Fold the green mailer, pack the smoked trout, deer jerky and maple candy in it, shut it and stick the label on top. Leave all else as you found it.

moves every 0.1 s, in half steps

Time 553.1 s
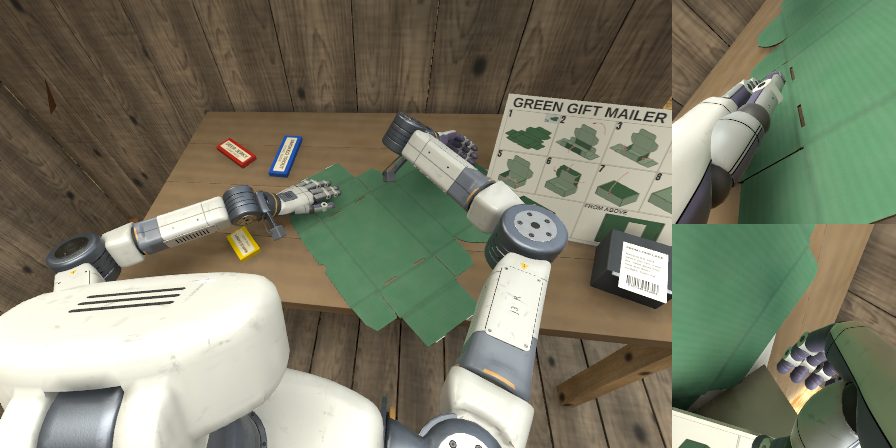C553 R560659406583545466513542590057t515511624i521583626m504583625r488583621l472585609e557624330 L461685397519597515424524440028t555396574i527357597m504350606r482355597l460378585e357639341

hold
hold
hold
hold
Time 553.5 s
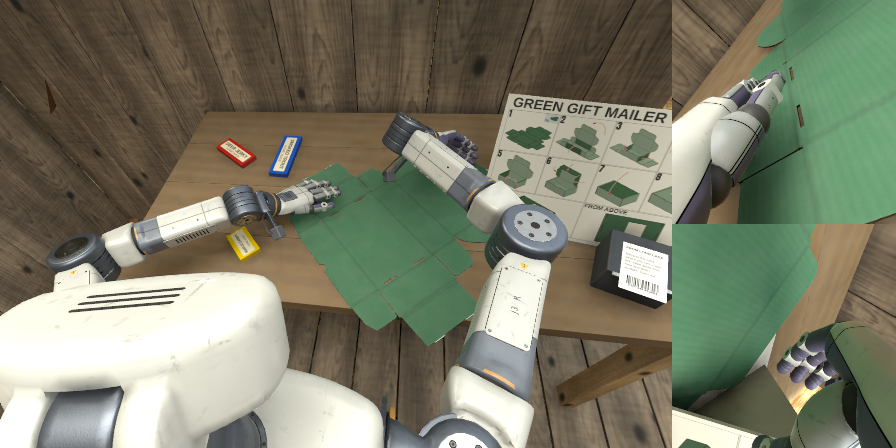C553 R560659406583545466513542590057t515511624i521583626m504583625r488583621l472585609e557624330 L461685397519597515424524440028t555396574i527357597m504350606r482355597l460378585e357639341

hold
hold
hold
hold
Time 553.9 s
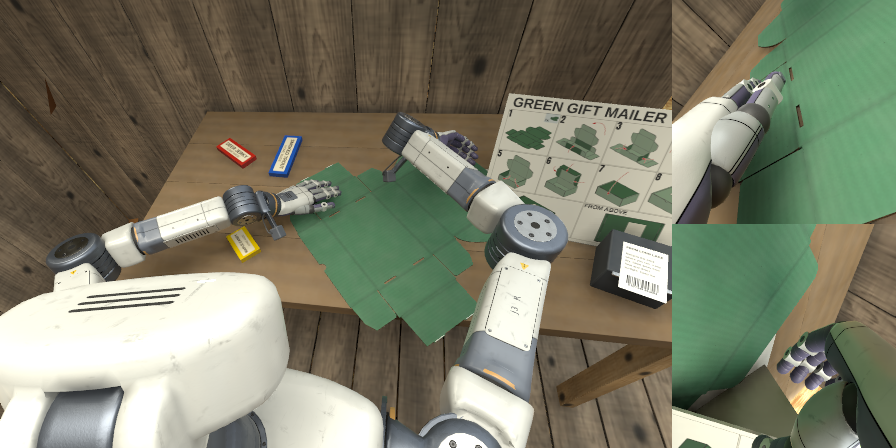C553 R560659406583545466513542590057t515511624i521583626m504583625r488583621l472585609e557624330 L461685397519597515424524440028t555396574i527357597m504350606r482355597l460378585e357639341

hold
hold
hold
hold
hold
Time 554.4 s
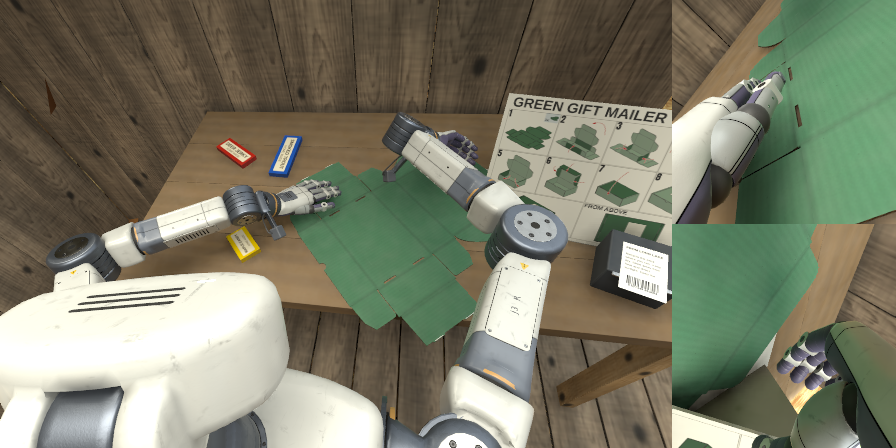C553 R560659406583545466513542590057t515511624i521583626m504583625r488583621l472585609e557624330 L461685397519597515424524440028t555396574i527357597m504350606r482355597l460378585e357639341

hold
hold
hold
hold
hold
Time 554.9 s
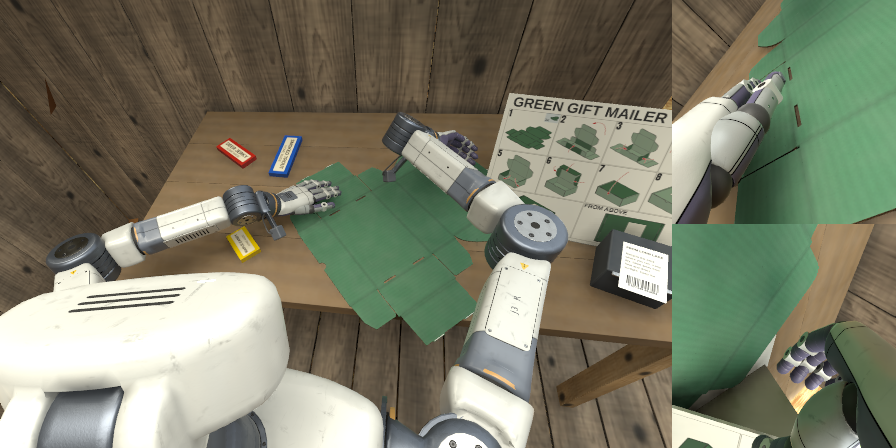C553 R560659406583545466513542590057t515511624i521583626m504583625r488583621l472585609e557624330 L461685397519597515424524440028t555396574i527357597m504350606r482355597l460378585e357639341

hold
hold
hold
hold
